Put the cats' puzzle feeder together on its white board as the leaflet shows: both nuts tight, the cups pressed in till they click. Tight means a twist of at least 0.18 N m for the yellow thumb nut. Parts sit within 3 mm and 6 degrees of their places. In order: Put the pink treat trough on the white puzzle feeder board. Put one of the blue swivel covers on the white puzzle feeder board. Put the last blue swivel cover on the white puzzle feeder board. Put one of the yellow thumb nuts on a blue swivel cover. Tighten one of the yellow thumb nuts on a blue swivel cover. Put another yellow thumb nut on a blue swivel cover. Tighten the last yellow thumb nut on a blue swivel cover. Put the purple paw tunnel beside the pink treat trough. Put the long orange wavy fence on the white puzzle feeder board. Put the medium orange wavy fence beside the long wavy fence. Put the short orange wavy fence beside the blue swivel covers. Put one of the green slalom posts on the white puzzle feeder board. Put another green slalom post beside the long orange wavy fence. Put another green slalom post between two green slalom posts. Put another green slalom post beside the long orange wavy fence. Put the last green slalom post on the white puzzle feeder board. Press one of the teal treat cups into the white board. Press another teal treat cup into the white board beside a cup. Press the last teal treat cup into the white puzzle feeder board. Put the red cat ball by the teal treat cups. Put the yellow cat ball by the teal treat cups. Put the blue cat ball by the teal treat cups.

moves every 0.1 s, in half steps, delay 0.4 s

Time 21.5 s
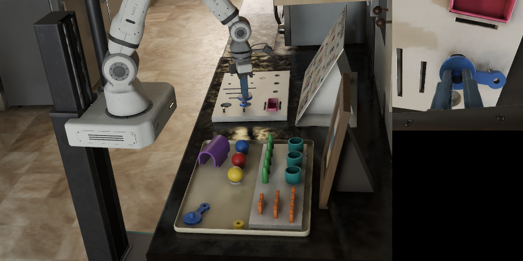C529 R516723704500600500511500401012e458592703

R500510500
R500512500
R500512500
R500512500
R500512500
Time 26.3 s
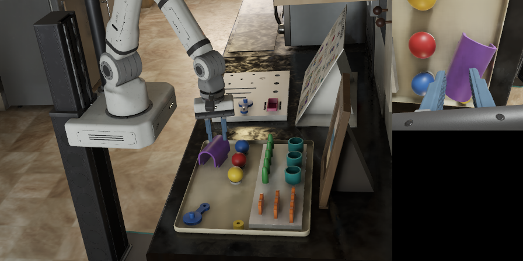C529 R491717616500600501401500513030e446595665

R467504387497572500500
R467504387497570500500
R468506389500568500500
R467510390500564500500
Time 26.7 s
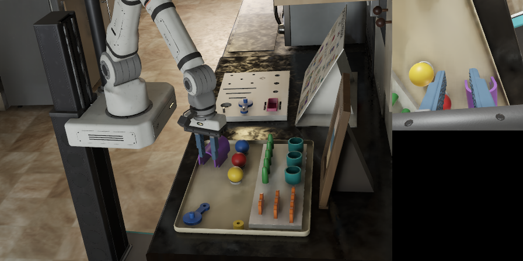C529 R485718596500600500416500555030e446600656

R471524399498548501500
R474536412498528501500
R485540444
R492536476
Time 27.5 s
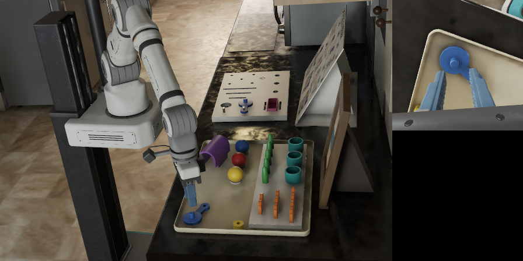C529 R473724555500600501475499597030e444619630

hold
R500512503
R500526503502500499500
R500534503
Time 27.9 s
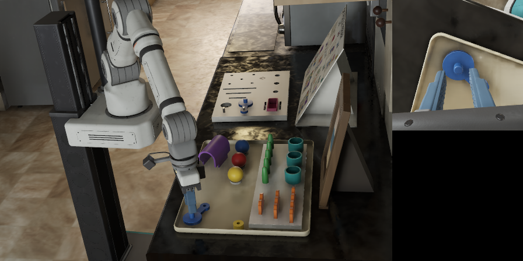C529 R473727555500600499475501597030e444620629

R500532500
R500520500
R498508501
hold
hold
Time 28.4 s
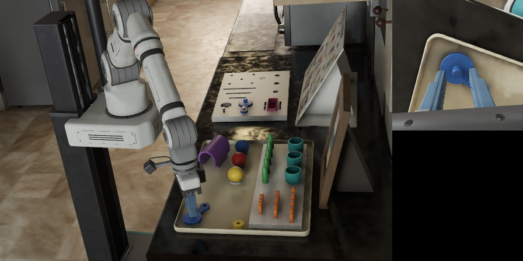C529 R473732555500600500475500597030e445623627

hold
R500500500500500500470
hold
hold
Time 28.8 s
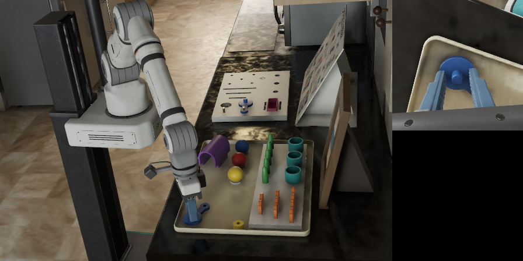C529 R473734555500600500475500597030e445623627

hold
hold
hold
hold
R497498500
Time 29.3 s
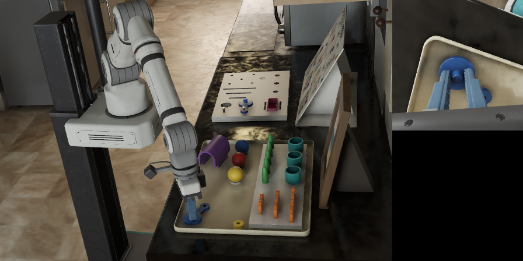C529 R473734555500600500475500597014e445623627

R496490501
R496476501
R500454507
R504428519
R509416546500490500500
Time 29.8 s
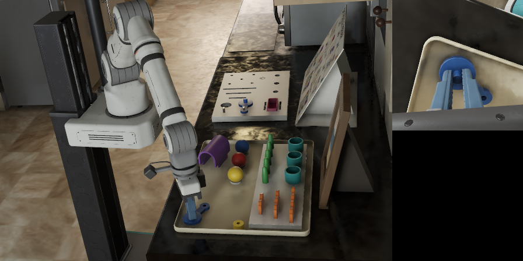C529 R472734555500600500475500597012e445623627

R514422575500474500500
R516444594500456500500
R516468598501440502500
R516486598501428502500
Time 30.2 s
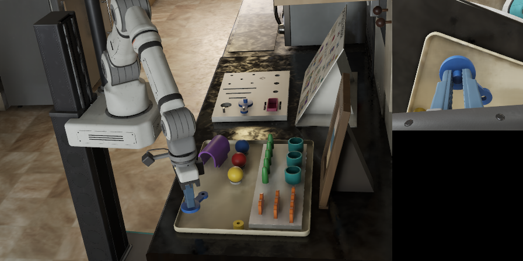C529 R473723558501600500475500597012e444618631

R518496597503426500500
R518500597502426499500
R518500597502426499500
R518500597500426500500
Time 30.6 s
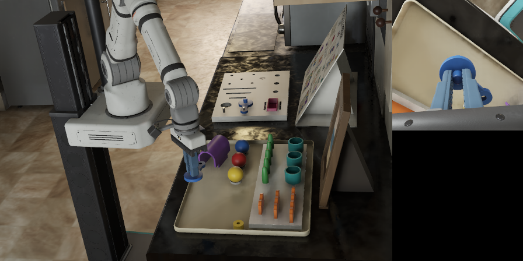C529 R476713579500600499439501579012e443603648

R516500598501426502500
R516500598501426502500
R518500597502426499500
R518500597502428499500
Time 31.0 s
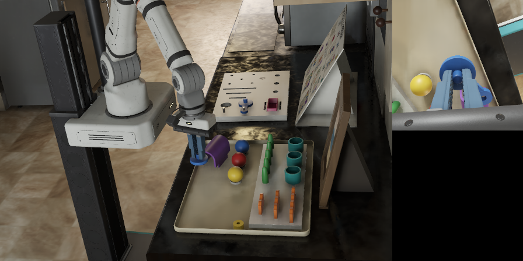C529 R479713596500600500410500544012e442598657

R518500597502428499500
R518500597501426502500
R517500595501426502500
R515500596500426500500
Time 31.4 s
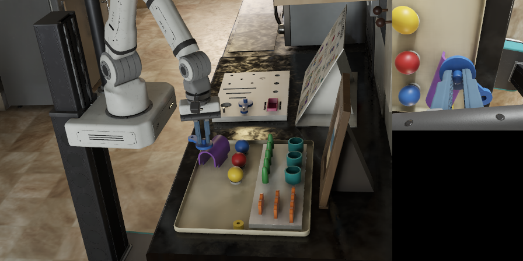C529 R483714616500600499400500493012e441592668

R517500595502426499500
R518500597502426499500
R518500597503428500500
R518500597503428500500
